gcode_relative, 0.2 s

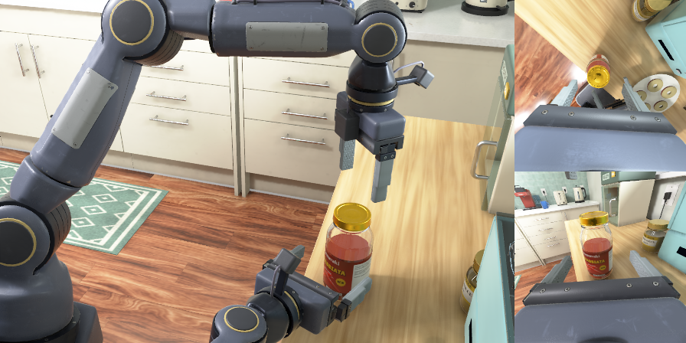R 491 342 99, 35 92 -18, 94 -35 0, 110. L 518 412 230, 0 0 -100, 63 -78 0, 84. Camera 578 -275 665, -27 80 -53, 95 31 -1

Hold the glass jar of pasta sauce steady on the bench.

T1 G91 G1 X0.5 Y9.0 Z-4.0
T2 G91 G1 X-2.7 Y-0.3 Z-4.1
